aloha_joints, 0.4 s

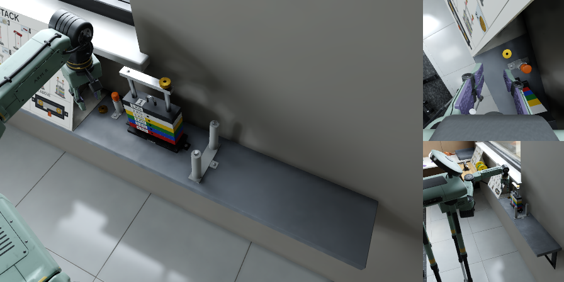R joints -70 109 90 78 -98 -94 -66, 741 331 126, 3 18 -98, 85 -52 -7, 41. Torso joints 598. Base. Camera 262 -176 806, 54 15 -83, 30 -95 2
[-1.225, 1.897, 1.567, 1.368, -1.707, -1.637, -1.155, 0.34, 0.598, 0.000, 0.000, 0.000]

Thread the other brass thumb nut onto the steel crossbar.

[-1.093, 1.849, 1.672, 1.225, -1.653, -1.566, -1.509, 0.34, 0.598, 0.000, 0.000, 0.000]
